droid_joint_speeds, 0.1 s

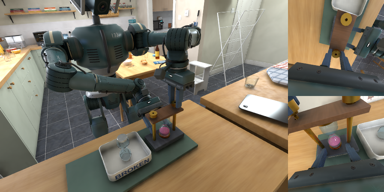R joints 84 -2 -114 95 -156 82 112, 501 90 47, 83 7 -55, 8 -100 0, 61. L joints 94 29 -87 81 -87 96 149, 528 140 165, 0 0 -100, -99 -12 0, 26. Torso joints 423. Base. Camera 875 -125 437, -80 34 -49, 42 90 -7

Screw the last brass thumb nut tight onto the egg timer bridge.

[0.00, 0.00, 0.00, 0.00, 0.00, 0.00, 0.00, 0.45, -0.03, -0.01, -0.01, -0.01, -0.02, -0.03, 0.01, 0.81, 0.000, 0.000, 0.000, 0.00]
